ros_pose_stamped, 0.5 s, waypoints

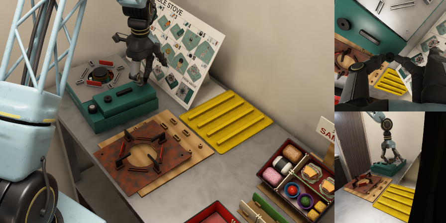R 735 213 136, 1 -1 -100, 99 16 1, 21, tips 0 -24 176, 30 108 170, 0 20 177, -30 106 171. Camera -116 -457 969, 61 41 -68, 56 -83 1
pose: {position: {x: 0.7346, y: 0.2130, z: 0.1363}, orientation: {x: 0.648, y: 0.762, z: 0.002, w: 0.008}}
gripper: {position: 0.0210}
thumb: {thumb_x: 0.0000, thumb_y: -0.0239, thumb_z: 0.1758}
index: {index_x: 0.0303, index_y: 0.1081, index_z: 0.1703}
middle: {middle_x: 0.0000, middle_y: 0.0204, middle_z: 0.1773}
ring: {ring_x: -0.0303, ring_y: 0.1064, ring_z: 0.1711}

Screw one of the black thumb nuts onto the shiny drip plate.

pose: {position: {x: 0.7435, y: 0.2287, z: 0.1379}, orientation: {x: 0.658, y: 0.753, z: 0.002, w: 0.007}}
gripper: {position: 0.0060}
thumb: {thumb_x: 0.0000, thumb_y: -0.0163, thumb_z: 0.1736}
index: {index_x: 0.0303, index_y: 0.1071, index_z: 0.1703}
middle: {middle_x: 0.0000, middle_y: 0.0108, middle_z: 0.1739}
ring: {ring_x: -0.0303, ring_y: 0.1029, ring_z: 0.1727}
